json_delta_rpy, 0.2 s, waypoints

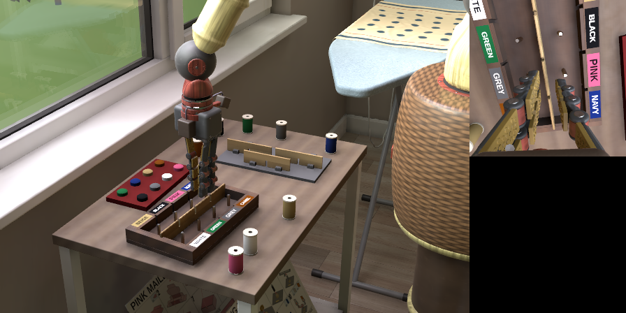R 549 310 828, 0 -1 -100, 98 -20 0, 20. Camera -85 1468 1541, 39 -81 -44, -90 -43 -1

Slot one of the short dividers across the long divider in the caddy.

{"arm": {"position": {"x": -0.4, "y": -53.3, "z": 5.4}, "rotation": {"roll": 0.0, "pitch": 0.0, "yaw": -11.5}}}
